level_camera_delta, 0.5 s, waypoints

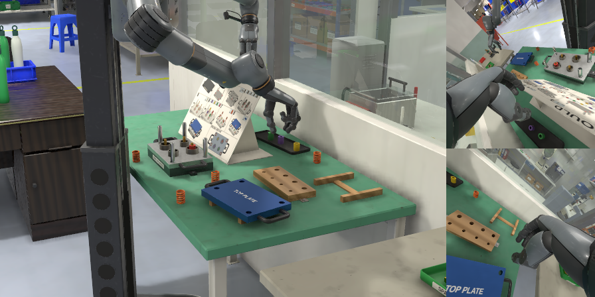R 163 574 1822, 1 100 0, 94 -1 33, 24, tips 17 26 124, 25 67 124, 6 67 124, -13 40 66. L 79 500 2426, 0 100 -1, 0 1 100, 44, tips 17 -17 124, 26 -77 125, 6 -77 125, -13 -40 66. Base. Camera 828, 0 33 94, 100 1 0

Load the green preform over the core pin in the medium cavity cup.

R501501500500500500500t500500500i500500500m500500500r500500500 L590548539501483500499t500500500i500501500r500500499 B500500500
